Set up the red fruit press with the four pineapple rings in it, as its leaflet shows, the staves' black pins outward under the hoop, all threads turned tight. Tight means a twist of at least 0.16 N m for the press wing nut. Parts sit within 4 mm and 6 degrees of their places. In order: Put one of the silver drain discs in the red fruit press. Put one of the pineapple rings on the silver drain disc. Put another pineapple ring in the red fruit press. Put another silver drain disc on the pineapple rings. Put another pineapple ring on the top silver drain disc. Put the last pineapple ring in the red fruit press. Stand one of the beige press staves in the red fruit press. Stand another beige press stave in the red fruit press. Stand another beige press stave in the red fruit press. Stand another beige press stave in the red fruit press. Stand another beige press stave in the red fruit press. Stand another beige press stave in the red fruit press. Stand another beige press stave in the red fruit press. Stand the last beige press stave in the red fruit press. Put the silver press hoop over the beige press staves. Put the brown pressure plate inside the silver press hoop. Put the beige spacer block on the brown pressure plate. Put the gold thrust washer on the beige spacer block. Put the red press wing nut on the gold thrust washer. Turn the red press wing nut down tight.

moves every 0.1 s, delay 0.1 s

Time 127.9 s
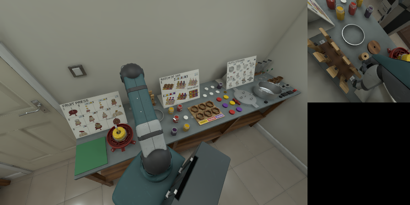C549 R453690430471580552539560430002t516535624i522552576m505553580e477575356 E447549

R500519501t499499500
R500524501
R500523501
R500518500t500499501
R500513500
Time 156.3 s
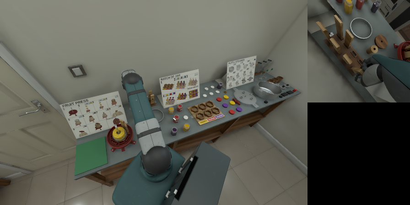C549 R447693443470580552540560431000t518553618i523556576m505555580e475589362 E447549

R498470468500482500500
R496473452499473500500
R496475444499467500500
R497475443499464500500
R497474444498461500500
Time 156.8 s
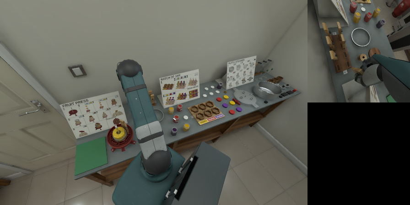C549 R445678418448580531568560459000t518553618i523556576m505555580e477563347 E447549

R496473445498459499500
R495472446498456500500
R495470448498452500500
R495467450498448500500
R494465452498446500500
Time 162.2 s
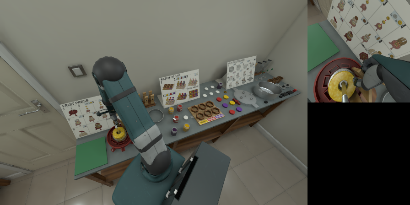C549 R433687362528582450459558571000t516540622i523555576m505554580e466555330 E447549

Rt500498500
Rt500498500
R500498500t499495502
R500489500
R501478501500501500500
R502466507500508500500t500499501
R503461515500518500500t500499501
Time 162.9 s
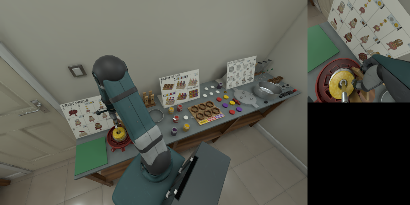C549 R434678363525582448463557573005t515534624i523555576m505554580e470551327 E447549

R507475530499535501500
R511494542499550501500
R515507549498557501500
R518512551498559501500
R522514550499559501500
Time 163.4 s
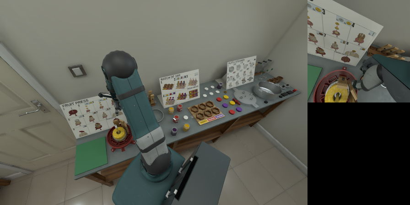C549 R438674384474581447532559574005t515534624i523555576m505554580e476553334 E447549

R525514550499559501500
R529515551500559501500
R532515551500559501500
R536515549500558501500
R539515548499557500500
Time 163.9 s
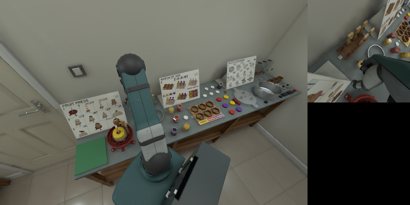C549 R452681414440580498579560505005t515534624i523555576m505554580e482562348 E447549

R542514546499556500500
R543514543500554500500
R541513537501550500500
R537511531500543500500
R528507521500531500500
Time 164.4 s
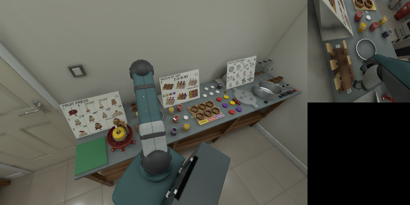C549 R475688437463580547550560437006t515534624i523555576m505554580e490575359 E447549

R518504513501519500500
R509502506501510500500
R504501503500505500500
hold
hold
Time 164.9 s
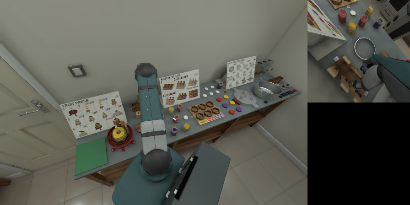C549 R481689441473580554536560429006t515534624i523555576m505554580e492578361 E447549

hold
hold
hold
R500509500
R500518500
R499523500
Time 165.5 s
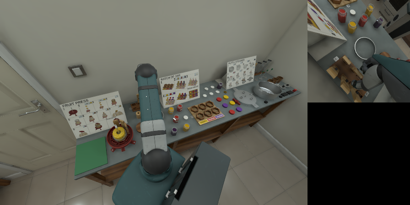C549 R481693441473580554536560429006t515534624i523555576m505554580e492581363 E447549

R499523500
R500518501
R500513500
R500507500
hold
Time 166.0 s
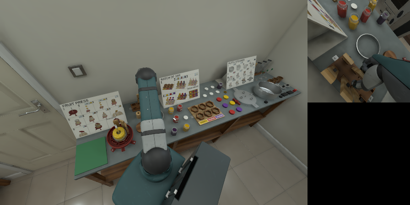C549 R480702442473580553536560429006t515534624i523555576m505554580e491586365 E447549

R500500500
hold
Rt500483501
Rt500494500
Rt501515498
Rt503530493
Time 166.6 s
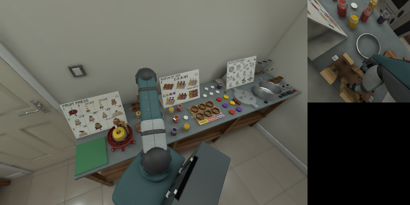C549 R480702442473580554536560429010t515529625i523555576m505554580e491586365 E447549

hold
Rt502514494
Rt501509496
Rt501506497
hold
Rt501503498
hold
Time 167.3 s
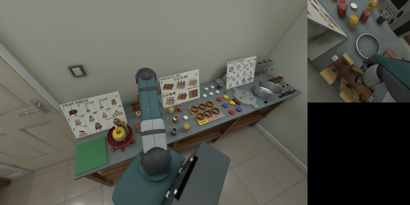C549 R480702441473580553537560429000t518551618i523555576m505555580e491586365 E447549

hold
R500494501
R500488500
R500484500
R499482499500499500500t500506497
R495476497500494500500t502510494
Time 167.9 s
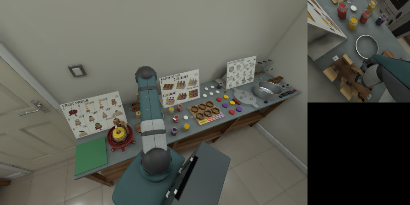C549 R480695441472580553538560430000t518552618i523555577m505554580e491582363 E447549

R489470492501487500500t502511494
R476469482501473500500t502511493
R464470474501460500500t502512493
R459471468501453500500t502512493
R460471466501451499500
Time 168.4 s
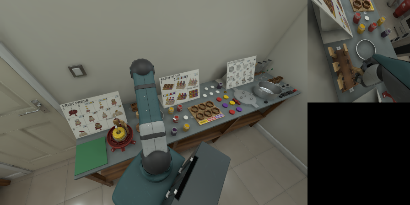C549 R463678428445579527572561468000t519554617i523556576m505554580e487567353 E447549

R462470464502450499500
R463470462502448499500
R465469460502447499500
R466469458502446498500
R469472457502445498500
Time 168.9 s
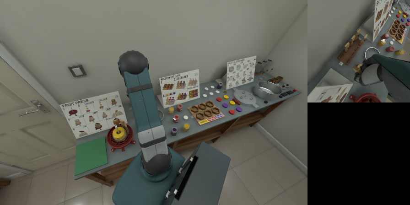C549 R444662404447580473566559546000t520554617i523556576m505554580e483553337 E447549

R471475456502444498500
R474480456502444497500
R476484456503444497500
R478487456503444498500
R481488456503444497500
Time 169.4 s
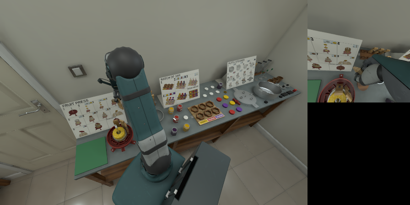C549 R434653381492584446503554584000t520554617i523556577m505554580e481545322 E447549

R484489457503444497500
R486491457504444497500
R487496458504444497500
R489506460504447497500
R492529469503458498500
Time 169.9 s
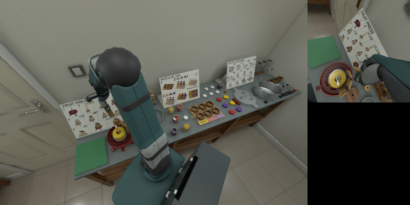C549 R430651360543586474429550549000t520554617i523556577m505554580e480540311 E447549

R495550479502472499500
R497556489501485499500
R498551495501493500500
R499536498
R500522498500500500500
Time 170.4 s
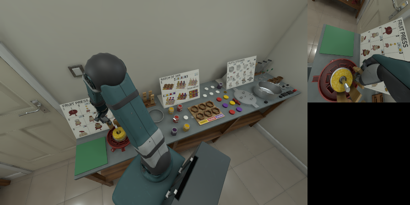C549 R429676355550586489419551528000t520555617i523556577m505554580e469547318 E447549

R500511499
R500505500
R500502500
hold
hold
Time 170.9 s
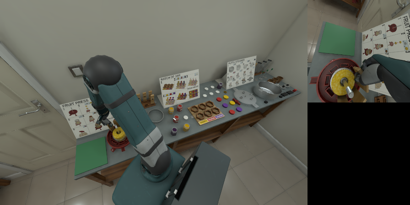C549 R429679354550586489419551528000t520555617i523556577m505554580e467549320 E447549

R501501499500495499500
R502502499499490498500
R501503499499491498500
R500502499499494498500
R500502498
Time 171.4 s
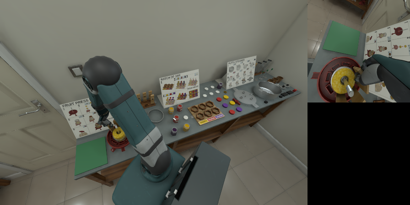C549 R429680354554584494417554518000t520555617i523556577m505554580e466550320 E447549

R499503497
R498504496
R498504497
R500503498
R500502500
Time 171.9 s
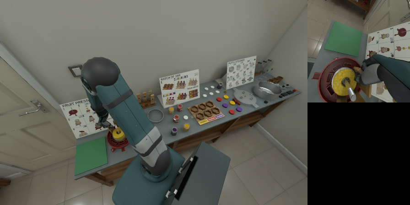C549 R429682353554584494418554517000t520555617i523556577m505554580e464551320 E447549

R500501501
hold
hold
hold
R499500504498500498500t500498501i500499500
R497501507496500495500
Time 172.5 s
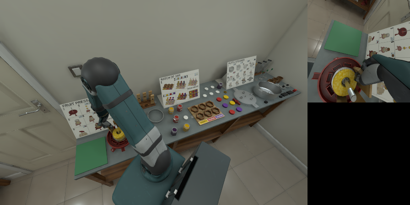C549 R429682353554584494418554517000t520554617i523556577m505554580e464551321 E447549

R496503508495500494500t500498501
R496505507495501495500t500498501
R497507505497501496500t500498501
R498508503498500498500t501498501
hold
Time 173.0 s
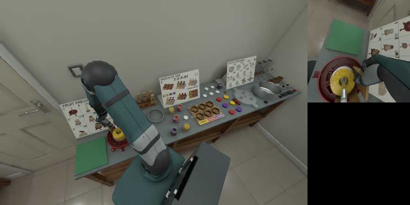C549 R427685356561578487423562513000t520550619i523555577m505554580e459557326 E447549

R500502500
R501500500500500500500
hold
R500500500t501493503
Rt499494503
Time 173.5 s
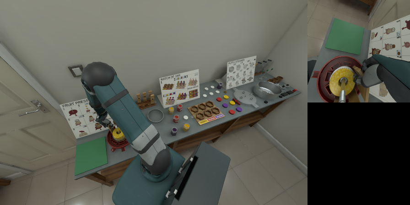C549 R427685357561578487423563513000t521548620i523555577m505554580e459557326 E447549

Rt499494503
Rt500498501
Rt500498501
Rt500498501
hold
Rt500498500
Rt500498500
Rt500498500
Rt500498500
Rt500498500
Rt500498500
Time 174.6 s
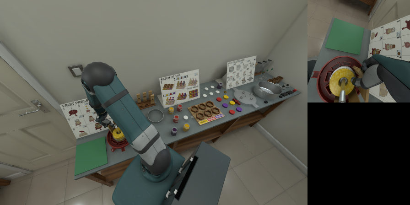C549 R427685356561578487423563513002t521538624i523555577m505554580e459557326 E447549

R500499500t500498500
R500491500t500498500
R500481500t500498500
R500468500t500498500
R500458500t500498500
R500455500t500499500
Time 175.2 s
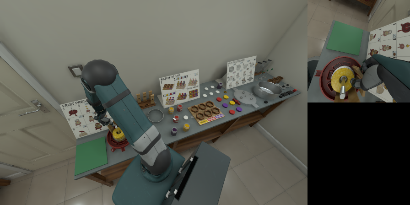C549 R427675356561578487423562513005t521535624i523555577m505554580e465551321 E447549

R500458500
R500468501
R500479501
R500490500
hold
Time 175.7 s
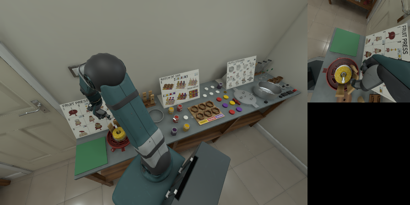C549 R427658357561578487423562513005t521534624i523555577m505554580e471545316 E447549

hold
hold
R501500505500508500500t526514495i500497500m500499500
R502500510500518500500t543530483
R504500516501529499500t542546468
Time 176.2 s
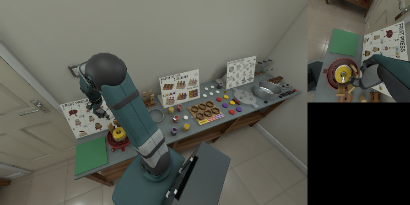C549 R427657359558578476427563527000t555553615i523552577m505553580e471546317 E447549

R506500521501539499500t519550460
R508500525501546499500t504534470
R510500528502551500500t498516485
R511500529502553500500t495506497
R511500530501553499500
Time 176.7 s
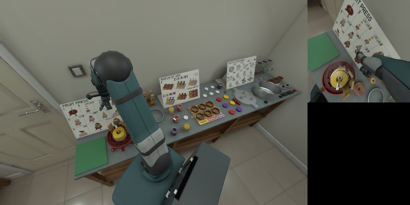C549 R431657372519578440478562575000t566595580i523552577m505553580e474548324 E447549

R513500531501553499500t497501500
R514500531502552500500
R513500528502548500500
R512500523501541500500
R509501517501530500500
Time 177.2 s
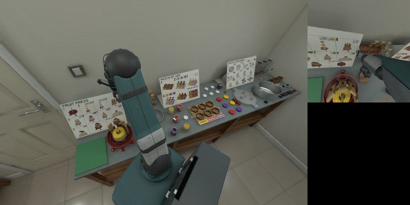C549 R436658387468579448544561566000t564595580i523552577m505553580e479549329 E447549

R506501512500519500500
R503500506500509500500
hold
hold
R500500500500500500500
R500500500t506494502
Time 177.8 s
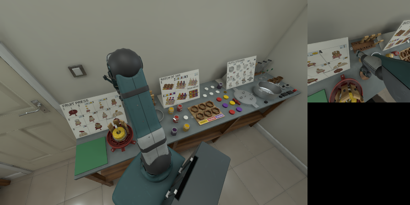C549 R437658390462579453552561560000t564595580i523552577m505553580e480549330 E447549

Rt503490505
Rt506488506
Rt520475508
Rt526466506
Rt523463505
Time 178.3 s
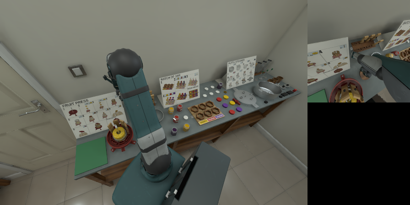C549 R437658390462579453552561560000t585569589i523552577m505553580e480549330 E447549

Rt514466503
Rt509468501
Rt502469503
Rt497469505
Rt493469504
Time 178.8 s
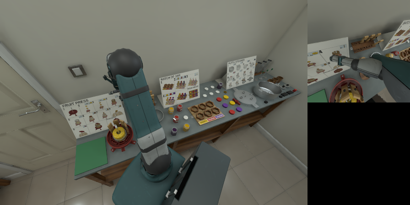C549 R437658390462579453552561560019t598518595i523552577m505553580e480549330 E447549

Rt491470502
Rt487478505
R500500501500501500500t486487507
R503502506500509500500t485493509
R507504513500519500500t484496509
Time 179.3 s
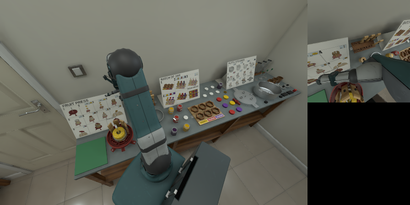C549 R437658392458580457558561555052t576485606i523552577m505553580e480549331 E447549

R512510524501532500500t484497508
R515516534501543500500t484498507
R518523542500550500500t482498507
R520528547500552500500t478498507
R521531548501552500500t478499506
